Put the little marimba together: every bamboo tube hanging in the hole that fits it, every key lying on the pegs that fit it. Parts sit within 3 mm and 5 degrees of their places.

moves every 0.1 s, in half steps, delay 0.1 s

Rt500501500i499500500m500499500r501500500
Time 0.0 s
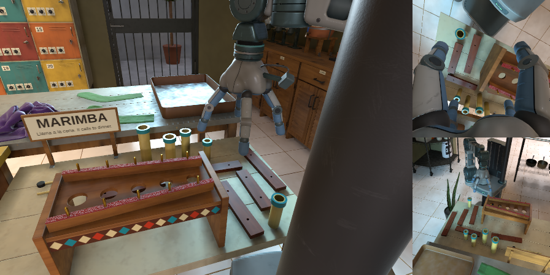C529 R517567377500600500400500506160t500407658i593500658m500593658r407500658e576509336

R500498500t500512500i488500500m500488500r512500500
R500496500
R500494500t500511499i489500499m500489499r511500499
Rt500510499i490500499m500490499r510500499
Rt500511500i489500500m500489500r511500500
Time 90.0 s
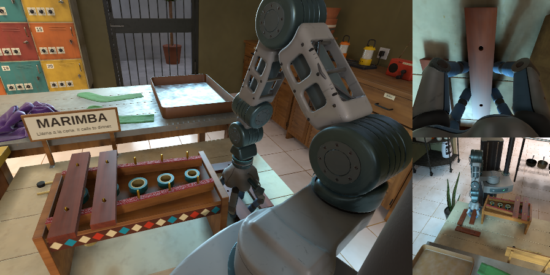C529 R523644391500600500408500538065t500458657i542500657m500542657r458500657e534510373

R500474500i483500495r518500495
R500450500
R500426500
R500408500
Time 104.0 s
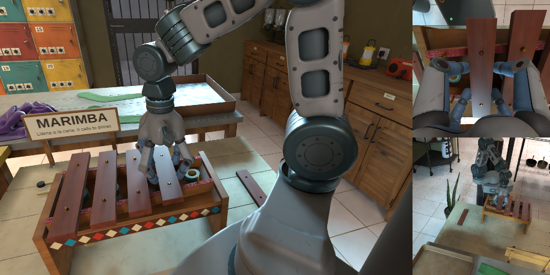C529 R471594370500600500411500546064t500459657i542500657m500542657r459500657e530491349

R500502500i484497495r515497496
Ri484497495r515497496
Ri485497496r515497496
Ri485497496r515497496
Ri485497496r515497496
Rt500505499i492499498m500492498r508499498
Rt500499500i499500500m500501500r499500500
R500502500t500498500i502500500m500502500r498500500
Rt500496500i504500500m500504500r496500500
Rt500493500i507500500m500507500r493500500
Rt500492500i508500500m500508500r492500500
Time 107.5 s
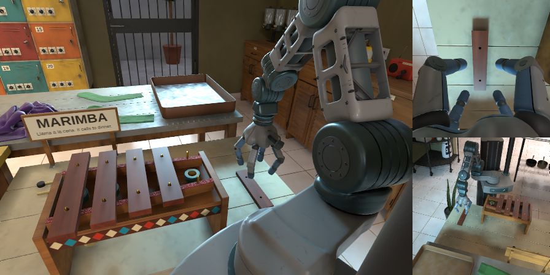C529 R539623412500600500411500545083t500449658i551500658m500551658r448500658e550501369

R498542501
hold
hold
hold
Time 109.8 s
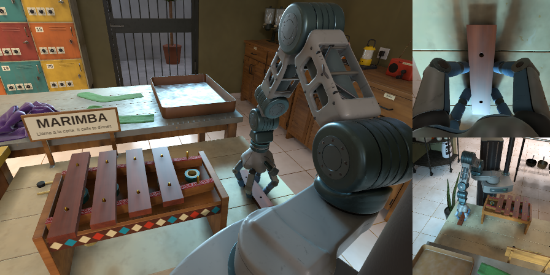C529 R539644413500600500411500545064t500458657i542500657m500542657r458500657e547514382

R502474499i483500495
R500448500
R500426500
R497408497
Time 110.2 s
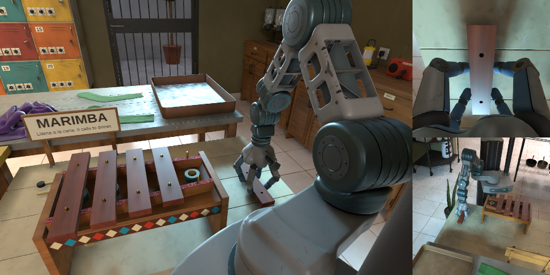C529 R540637413500600500411500545063t500459657i542500657m500541657r458500657e548510379

R493398494
R484394489
R472396482
R460402474
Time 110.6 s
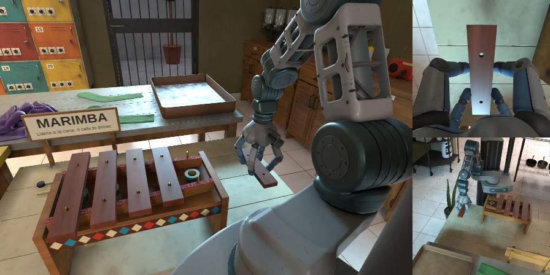C529 R538616411500600501411500545063t500459657i542500657m500541657r458500657e550499365

R449410463
R439420457
R430432450
R423444444
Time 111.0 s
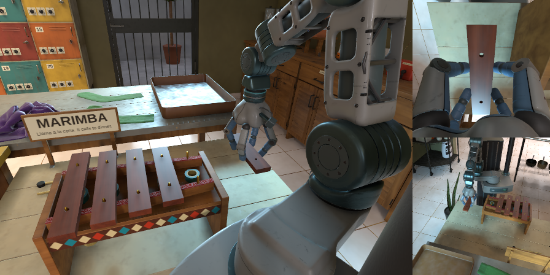C529 R527598403500600501411500545063t500459657i542500657m500541657r458500657e550491351

R418454442498502501500
R414460439
R414464438
R414466438
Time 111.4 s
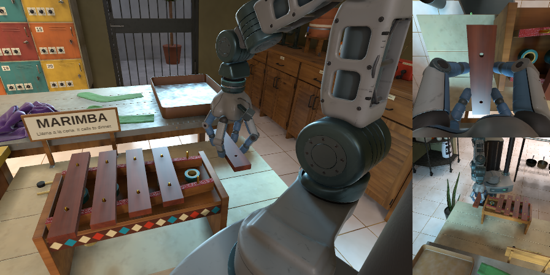C529 R510588391500600501411500546063t500459657i542500657m500541657r459500657e550489342

R414470438
R418480442
R429496448
R449510463
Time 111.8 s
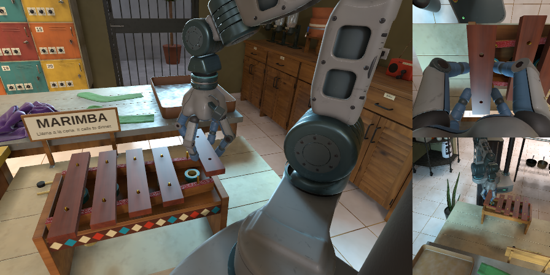C529 R493583379500600501411500546063t500459657i542500657m500541657r459500657e548489342

R474522481
R491522495
hold
hold
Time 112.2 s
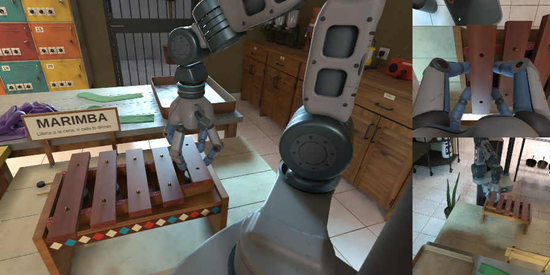C529 R488587375500600500411500546063t500459657i542500657m500541657r459500657e544489344

hold
R503506501
R503512501
R500516500
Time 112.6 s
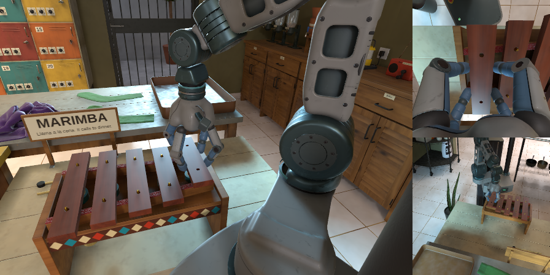C529 R488588376500600500411500546063t500459657i542500657m500541657r459500657e544489344

R500516500
R500516500
R500516500
R500516500
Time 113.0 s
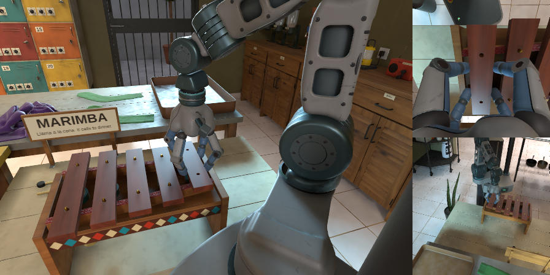C529 R488592376500600500411500546063t500459657i542500657m500541657r459500657e542489345

R500514500
R500510500
R500506500
hold
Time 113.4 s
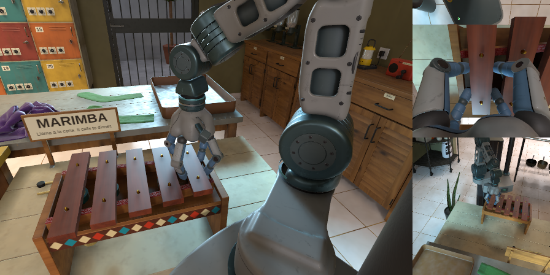C529 R488594376500600500411500546063t500459657i542500657m500541657r459500657e541489346

hold
Rt500505499i491500498m500491498r508500498
Rt500499500i499500500m500499500r500500499
Rt500498500i502500500m500502500r498500500
Rt500496500i504500500m500504500r496500500
R500502500t500492500i508500500m500509500r493500500
Rt500491501i509500500m500509500r492500501
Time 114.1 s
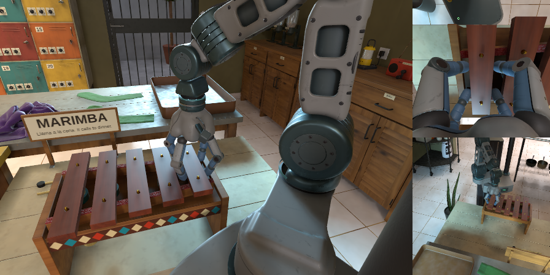C529 R488594376500600500411500546070t500455657i545500657m500545657r455500657e541489346

Rt500495501i506500500m500506500
Ri502500500m500502500r497500500
R500488500
R500466500
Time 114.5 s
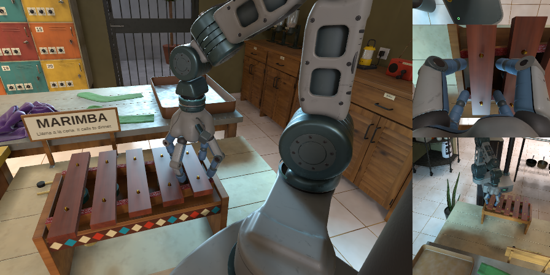C529 R488594376500600500411500546083t500449658i551500657m500551657r449500657e540489346

R500442500
R500424500
R500414500
R500412500
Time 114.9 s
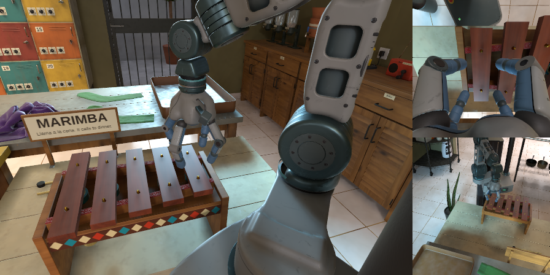C529 R488582376499600500411499546083t500449658i551500657m500551657r449500657e546489343

R500418500
R500432500
R500454500
R500478500
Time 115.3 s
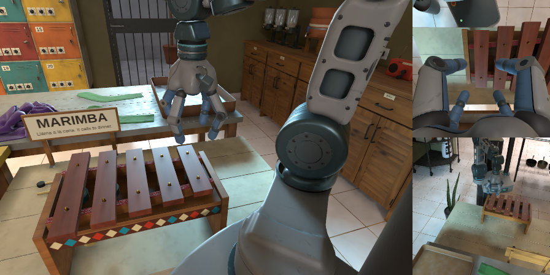C529 R488566376499600500411499546083t500449658i551500657m500551657r449500657e551489341

hold
hold
hold
hold
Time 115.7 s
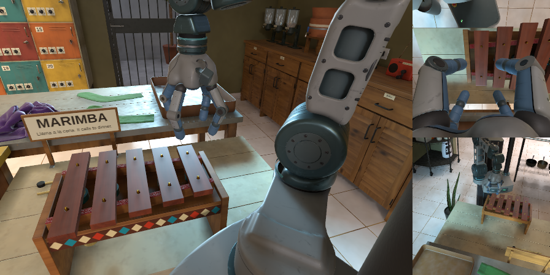C529 R488564376500600500411500546083t500449658i551500657m500551657r449500657e551489340

hold
hold
hold
hold
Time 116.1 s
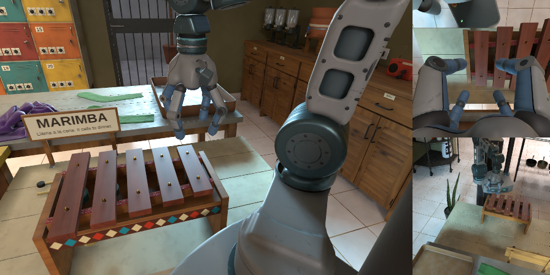C529 R488565376500600500411500546083t500449658i551500657m500551657r449500657e551489340

hold
hold
hold
hold
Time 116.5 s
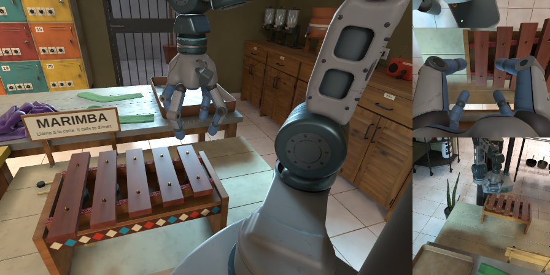C529 R488565376500600500411500546083t500449658i551500657m500551657r449500657e551489340

done
